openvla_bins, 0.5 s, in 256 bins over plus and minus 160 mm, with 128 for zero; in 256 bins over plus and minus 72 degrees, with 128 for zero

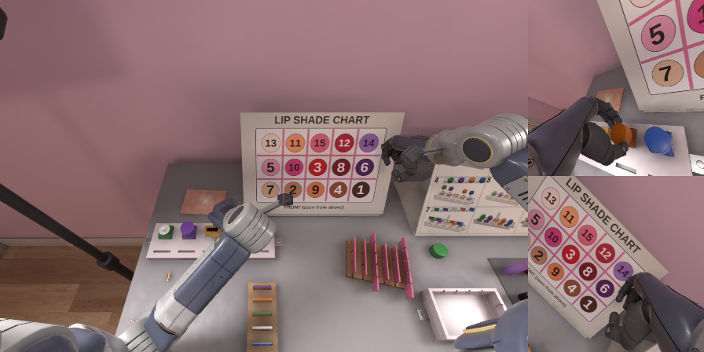R 311 -14 601, -1 61 79, -20 -78 59, 9, tips 17 30 106, 18 64 108, 7 43 74, -10 40 66, -21 39 60. L -75 132 648, 0 61 80, 56 66 -50, 30, tips 16 -24 124, 24 -70 125, 6 -69 125, -10 -43 56, -22 -41 51. Base. Head 0 53. Camera 663, 0 -60 -80

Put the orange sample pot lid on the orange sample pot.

128 128 128 128 128 128 23 128 128 128 128 128 128 128 128 128 128 128 128 128 128 128 128 130 130 128 128 128 41 128 128 128 128 128 128 128 128 128 128 128 128 128 128 128 128 128 128 128 128
